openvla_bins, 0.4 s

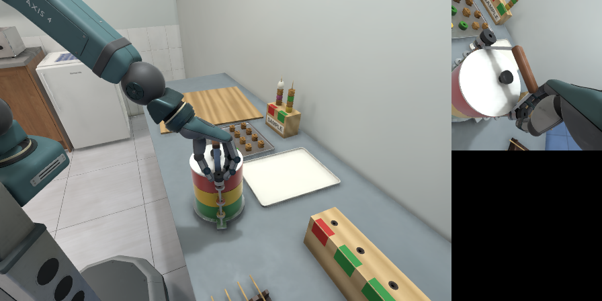R -17 52 518, 13 96 26, 96 -19 22, 17, tips 14 32 124, 24 64 126, 6 62 125. Base. Camera 1382, -2 -81 -58

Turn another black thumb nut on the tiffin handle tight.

128 128 128 161 157 156 3 129 132 125 127 126 127 128 126 127 128 128 128
